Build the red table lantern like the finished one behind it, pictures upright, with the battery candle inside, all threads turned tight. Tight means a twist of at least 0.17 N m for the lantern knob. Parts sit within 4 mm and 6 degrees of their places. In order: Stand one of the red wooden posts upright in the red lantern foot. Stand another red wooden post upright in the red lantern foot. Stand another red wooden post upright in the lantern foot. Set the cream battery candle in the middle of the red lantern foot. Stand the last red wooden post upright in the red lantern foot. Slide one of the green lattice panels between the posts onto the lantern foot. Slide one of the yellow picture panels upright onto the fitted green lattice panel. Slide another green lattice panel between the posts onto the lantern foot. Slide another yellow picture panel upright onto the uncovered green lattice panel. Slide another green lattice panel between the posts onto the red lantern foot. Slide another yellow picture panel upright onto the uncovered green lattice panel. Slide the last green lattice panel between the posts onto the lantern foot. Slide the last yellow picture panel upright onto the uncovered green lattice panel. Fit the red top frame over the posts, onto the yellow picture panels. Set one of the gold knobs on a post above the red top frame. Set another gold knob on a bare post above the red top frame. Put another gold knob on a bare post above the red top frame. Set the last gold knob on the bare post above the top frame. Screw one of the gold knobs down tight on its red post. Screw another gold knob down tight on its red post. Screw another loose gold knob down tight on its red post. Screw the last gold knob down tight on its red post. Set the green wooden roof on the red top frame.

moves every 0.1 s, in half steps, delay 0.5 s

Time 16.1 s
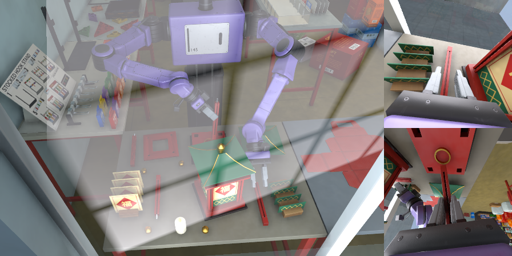C544 R520698478566575495488517598017e406645512 L556726407504560420400500495034e591639504

hold
hold
hold
hold
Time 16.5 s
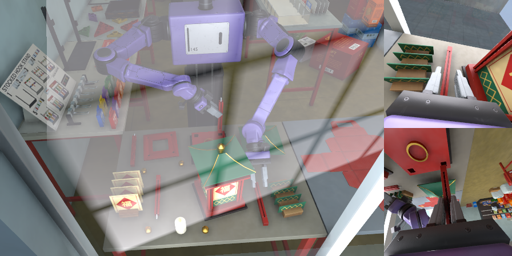C544 R524700483570571503495501600017e407648511 L556726407504560420400500495034e591639504

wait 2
R501502501499500499500
R504504501
R504508501
R503510500
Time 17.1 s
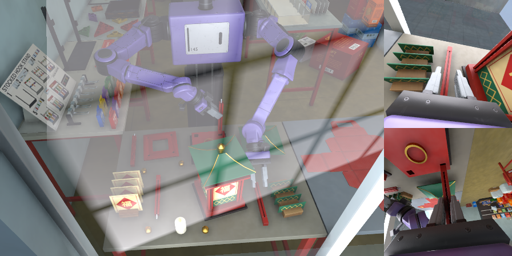C544 R524701483570571504495500600017e408649511 L556726407504560420400500495034e591639504

R500512500
R500514500
R500514500
R500514500
R500512500
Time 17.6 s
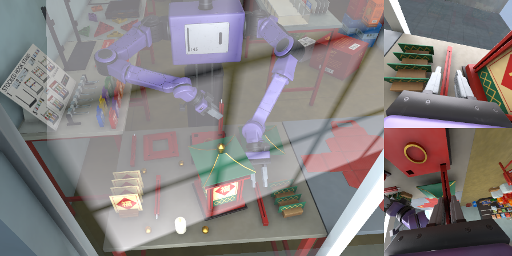C544 R524702483571571503495500600017e408649511 L556726407504560420400500495034e591639504

R500508500500500500500
hold
R500500500
hold
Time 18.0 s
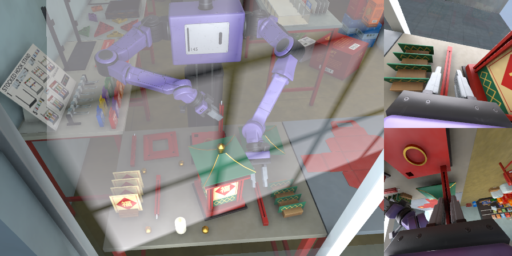C544 R525704483571570504495500600017e408650511 L556726407504560420400500495034e591639504

hold
R500508500 L499508501
R500520500 L500518503
R500528500 L500538503
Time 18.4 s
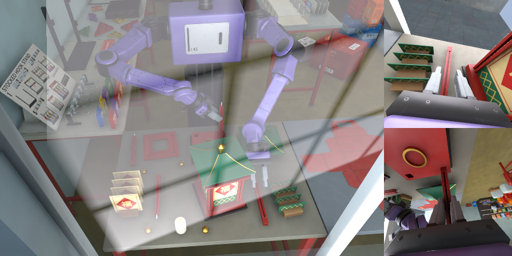C544 R525706483571570504495500600017e409651511 L556726407504560420400500495034e591639504

R500528500 L500550503
R500520500 L500552503
R500512500500500500519 L499542501
L501526501
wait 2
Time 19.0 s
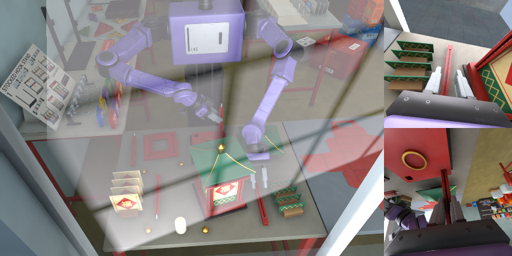C544 R525708483571570503495500600017e409652511 L556729407504560420400500495034e590641503

L500500500500500500466
hold
hold
hold
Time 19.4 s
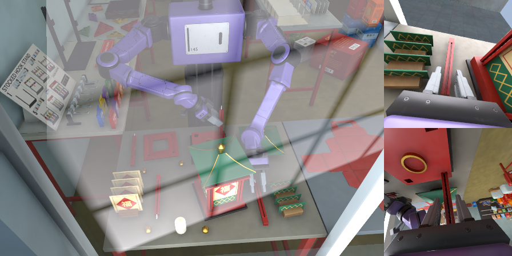C544 R525710483571570504495500600036e409653511 L556736408504560420400500495034e588646503

R497498500
R492490500
R482480499
R465464499e471492522
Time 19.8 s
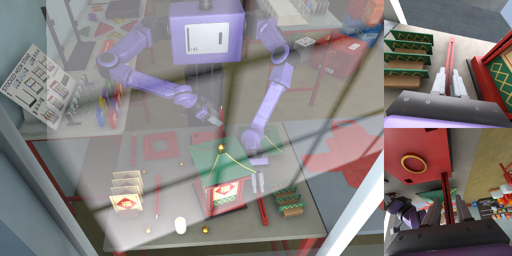C544 R525710483571570504495500600036e409653511 L556736408504560420400500495017e588647503

R452454498 L499498501
R445458497496496502500 L499486501
R442472494490492504500 L497474503501500501500e514482503
R431494492479484510500 L495464511502496507500
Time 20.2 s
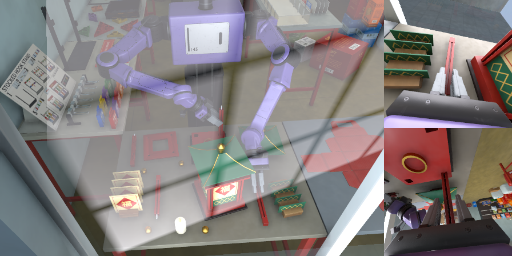C544 R524710483571570503495500600036e409652511 L556736408504560420400500495017e588647503

R415512485466474518500 L491462524503490517500
R398526480457464525500 L480460550508482535500
R384534477451458531500 L470456571514474552500
R376536476450454532500 L468448586524470567500
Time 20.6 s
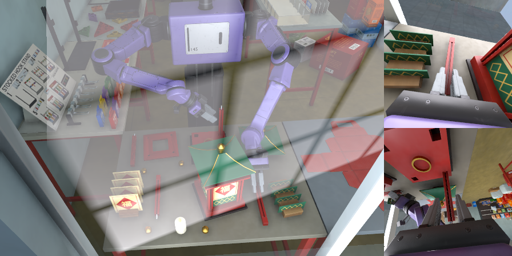C544 R517704483571571503494501600036e403651515 L556736408504560420400500495017e588646503

R372536477451450534497e460498553 L469440590533468576500
R372534477453448535500 L474430585541468578500
R371534476456446538500 L473426580547470578500e567430545
R369534475457446539500 L469420573553468575500e553434543
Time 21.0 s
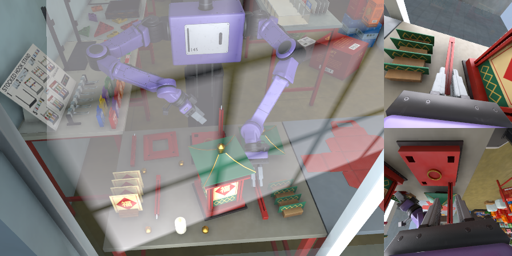C544 R504705480564577499480518596036e397649521 L554730412502562422401490489017e593642504

R369534475461444540500 L463418567557466574500e545446540
R369534475464444540500 L456416563562460571500e537464533
R371534476466442542500 L448418561565458568500
R371532476470442543500 L442424563571454562500
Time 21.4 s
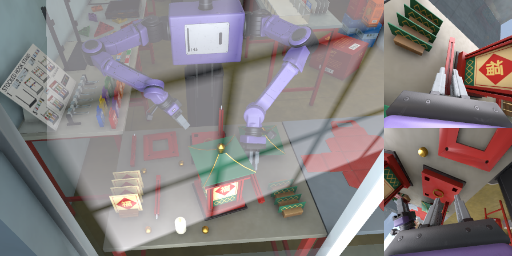C544 R484711477550586493451535580033e391648529 L550721426488573433416457468017e604633509

R371532476471440544500 L438430565573454559500
R369530475476440546500 L438438568579452553500
R371530476478442546500 L442444569582452548500
R382526479481446543500 L448456566579458539500
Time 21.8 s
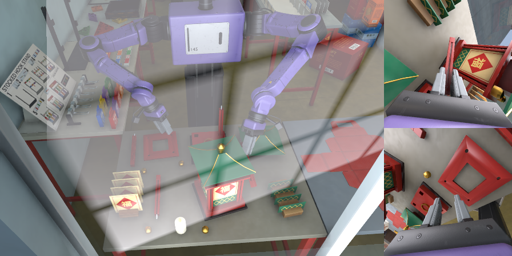C544 R464716472535593486423537552033e386647536 L544708436469582452445443439017e612624515

R398526482487454537500 L455470559571464532500
R426526487491464527500 L467490543554474521500e497520492
R450526491495478520500 L479510527534484513500e497520492
R474524495 L492520514517492505500e498520493
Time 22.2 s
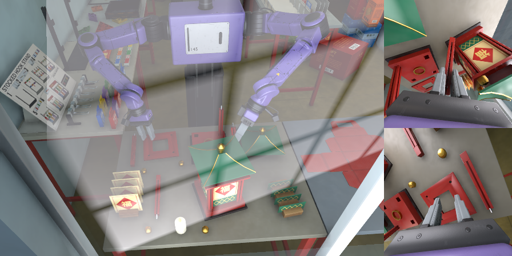C544 R443721469518596480404522519033e383646543 L535698446452584475480461410017e615623518

R490518499 L497520506e498512496
R497512500499498501500 Le497504497
hold
hold
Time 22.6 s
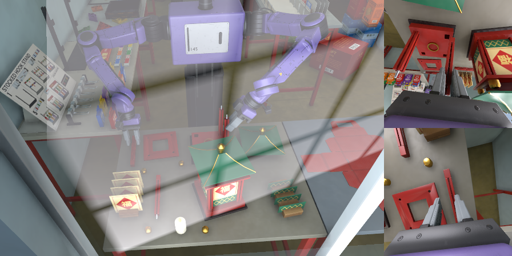C544 R428725466505597475400503494033e382646546 L528693455441581495502495400017e615623517

L500500500
hold
hold
hold
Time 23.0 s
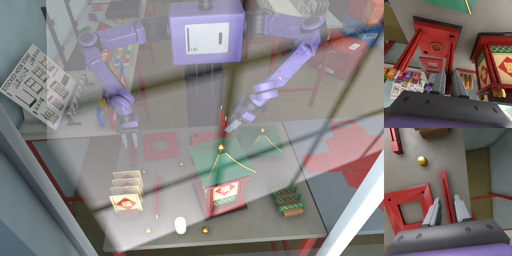C544 R426728465502597474400500491033e382647546 L528696456440580497505500400017e615626516

L499502501501500501500
L497504500
L497508500
L499510501
L500512500
L500514500
L500516500
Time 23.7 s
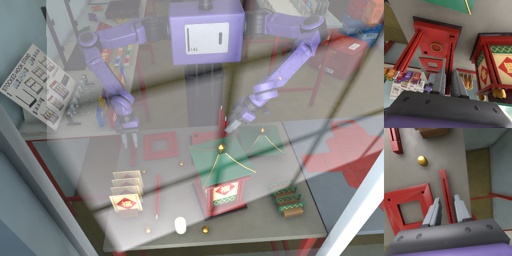C544 R426728465502597474400500491033e382647547 L528696456440580497505500400017e614625516

L500516500
hold
L500506500
hold
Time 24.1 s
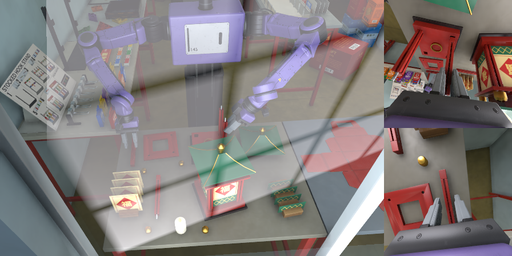C544 R426728465502597474400500491033e382647547 L527698456440580498505501400017e614626516

hold
hold
R501508499 L501510501
R504518498 L501520501
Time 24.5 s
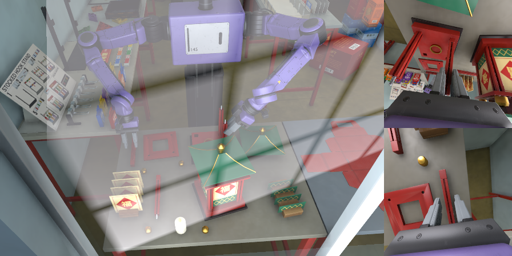C544 R426728465502597474400500491033e382647546 L527700456440580498505501400017e614627515

R504536498 L501528501
R504550498 L500528500
R503552500 L500520500
R501542499e507516487 L500512500500500500519
R500524500500500500500e505514491
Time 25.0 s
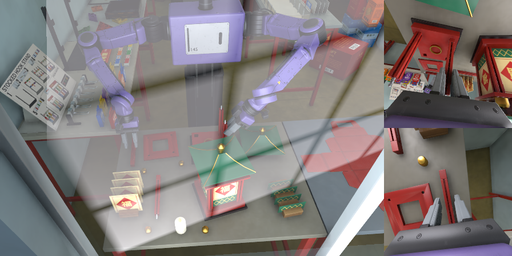C544 R426729465502597474400500491033e382647546 L527701456440580498505500400017e614628515

R500512500
hold
R500500500500500500467
hold
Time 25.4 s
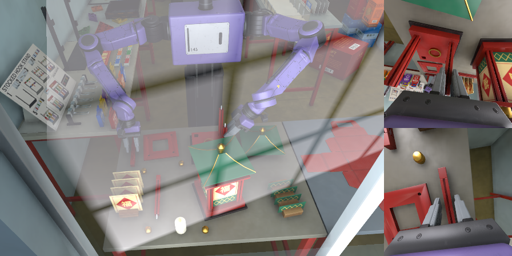C544 R426736465502597474400500491033e383648544 L527705456440580498505501400017e614630515

hold
hold
L501498501
L507488501
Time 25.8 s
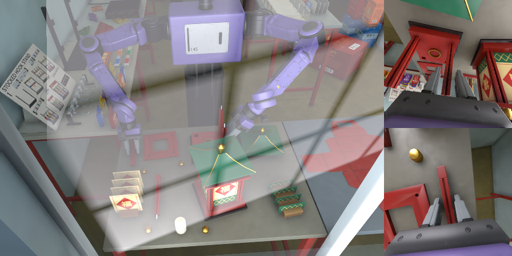C544 R426738465502597474400500491033e383650543 L527705456440580498505500400036e613630515

L517476500
L533456501
R501498501 L547442500
R501488501 L559434496500500494500
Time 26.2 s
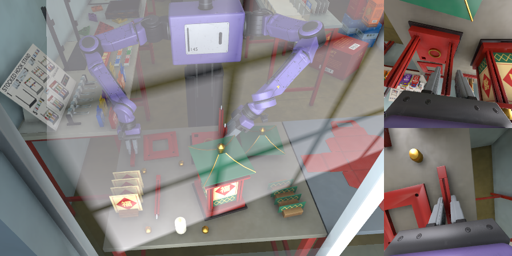C544 R426738465502597474400500491017e383650543 L527705456440580498505501400036e613630515

R503476500 L565440487501500487500
R510466501501504493500 L566462469502502469500e487466502
R520462502503512486500 L568486449503500453500e454464478
R543460508506524470500 L568508432503500439500
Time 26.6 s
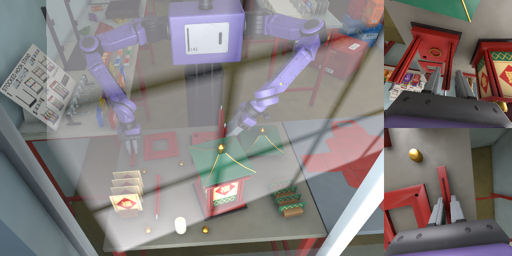C544 R426738465502597474400500491017e383650543 L530701456440580497505500400036e615628516

R565460510510536457500 L569518422503500431500
R585460515514546445500 L565522424503500431500
R599460518521552437500 L559520429501500435500
R605458520527554434500 L544514445500500448500
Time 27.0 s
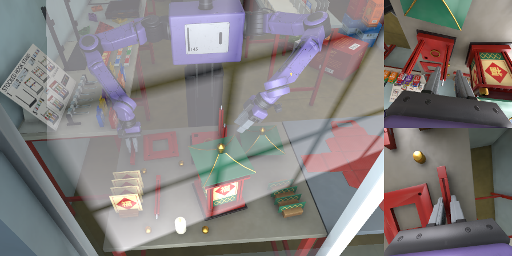C544 R427735465503597474400501491017e383649544 L540693454447585498505500400036e618623520

R607458522531554433500 L532510461501500462500
R607454525537552433500 L518506478500500477500
R607452525541550434500
R604450525548548435500
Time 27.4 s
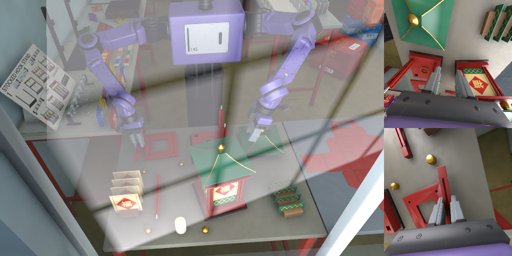C544 R437729467520595477403523511017e382648545 L551695442479598500505501400036e605618513

R604448525552546437500e505512489
R602450526557542438500e505516489 L500500500
R601450528561538439500
R600452526564534442500
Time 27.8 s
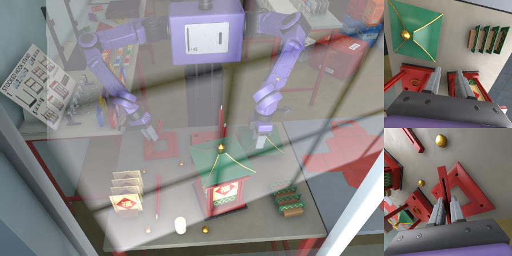C544 R453722470547586483425550543017e382647545 L556697436499600501505501400036e593618508

R601456528568530443500
R601460528571526446500
R601468528572522448500
R590480525567518453500
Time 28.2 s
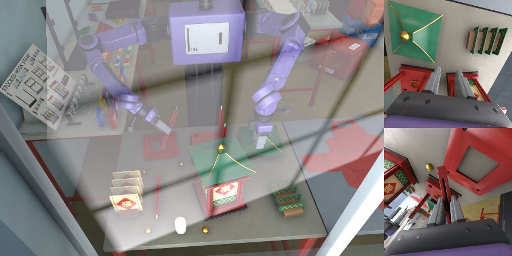C544 R470714474571570490457553573017e383649544 L556697436500600500505500400036e592619508

R577494521560514461500
R554510516542508474500
R533522509527504484500
R514524505
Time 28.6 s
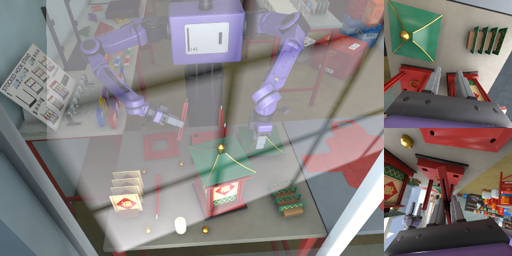C544 R485707479588548499484531594017e385652540 L556697436500600500505500400036e592618508

R506522503
hold
hold
hold
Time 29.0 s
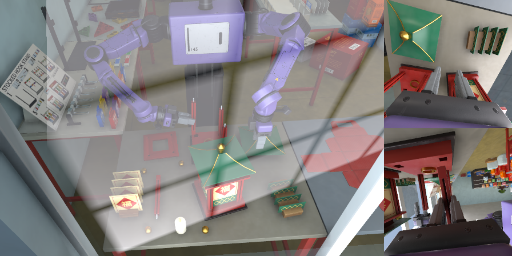C544 R497707482596528504495503600017e389657534 L556697436500600500505500400036e592618508

hold
hold
hold
hold
